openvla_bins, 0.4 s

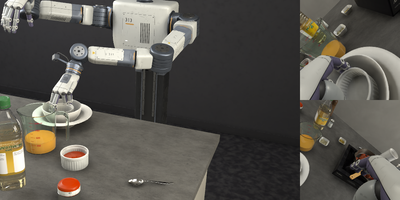R -493 -282 1580, -4 92 38, -33 35 -88, 96, tips 15 -12 123, 21 106 124, 4 106 125, -13 107 122, -28 104 102. L -339 33 1583, -4 92 38, 43 -33 84, 81, tips 14 1 124, 24 -95 125, 6 -95 125, -10 -43 55, -22 -42 50. Camera 714, 4 -92 -38

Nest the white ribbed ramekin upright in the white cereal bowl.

128 128 128 128 128 128 255 128 128 128 128 128 128 128 128 128 128 128 128 128 128 128 128 127 128 128 128 128 239 127 149 128 129 114 127 128 116 128 128 128 128 128 128 128
